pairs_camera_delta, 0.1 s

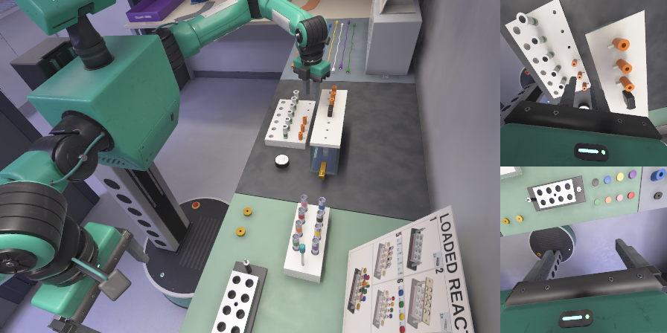R -201 198 443, 15 66 74, -28 74 -61, 110. L 206 -245 960, 15 66 74, 67 48 -56, 26. Base. Camera 748, -15 -66 -74

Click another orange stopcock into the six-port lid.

R: position x=+0 y=+0 z=+0 rotation rx=+0.1 ry=+0.0 rz=+0.0 | L: position x=-4 y=+3 z=+10 rotation rx=+2.4 ry=+10.5 rz=+11.8 | base forward=+0 left=+0 turn_left=+0.0
